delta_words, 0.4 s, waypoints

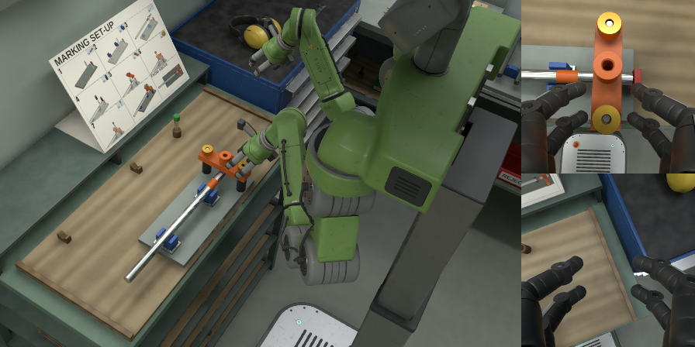R 114 1069 1377, -31 87 38, 78 0 63, 52, tips 19 -34 146, 18 35 147, -18 34 146, -18 -34 146. L 55 1177 1076, -44 86 25, 50 0 87, 46, tips 19 31 146, 18 -31 147, -18 -31 147, -18 31 146. Base. Camera 1315, 7 75 66, 100 -10 0

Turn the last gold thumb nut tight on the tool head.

Rt500500500i500500500m500500500r500500500 L up 9 tipaway 1 ccw 4 tipright 2 close 1t500500500i500500500m500500500r500500500 B500500500
